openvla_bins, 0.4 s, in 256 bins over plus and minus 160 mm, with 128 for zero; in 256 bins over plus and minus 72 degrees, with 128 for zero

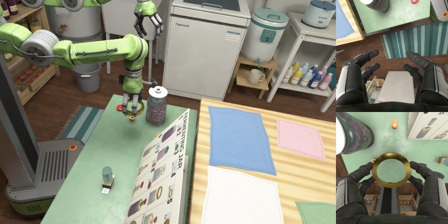R -141 -26 952, -11 74 66, -12 65 -75, 77, tips 19 -47 147, 18 45 147, -18 45 146, -18 -47 146. L -83 -362 1104, 13 78 62, -91 -16 39, 60, tips 18 38 147, 18 -37 146, -18 -37 146, -18 37 146. Base. Camera 802, 11 -74 -66

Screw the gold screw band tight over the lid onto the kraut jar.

161 95 123 131 107 108 125 128 128 128 128 128 128 128 128 128 128 128 128 128 128 128 128 128 128 122 128 128 128 128 128 128 128 128 128 128 128 128 128 128 128
